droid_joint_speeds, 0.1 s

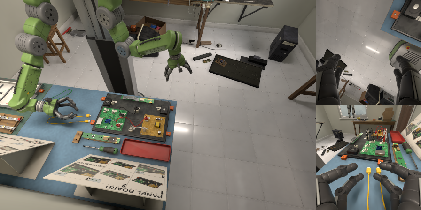R joints 10 5 43 10 98 -119 2, 428 -41 74, -22 89 -40, 97 24 0, 44, tips 18 -30 130, 18 30 131, -18 20 147, -18 -20 146. L joints 72 -17 25 113 45 -146 92, 127 524 175, -17 20 -96, 35 -90 -25, 126, tips 18 74 147, 18 -74 147, -18 -74 147, -18 74 147. Torso joints 809. Base. Camera 799 501 825, -55 -8 -83, -16 99 1

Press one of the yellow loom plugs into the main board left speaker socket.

[-0.08, 0.16, -0.35, 0.07, -0.06, 0.18, -0.17, 0.65, 0.000, 0.000, 0.000, 0.000, 0.000, 0.000, 0.000, 0.000, 0.000, 0.000, 0.000, 0.000, 0.00, -0.16, 0.21, -0.19, -0.20, 0.28, -0.18, 0.00, 0.000, 0.000, 0.000, 0.000, 0.000, 0.000, 0.000, 0.000, 0.000, 0.000, 0.000, 0.000, 0.026, 0.000, 0.000, 0.00]
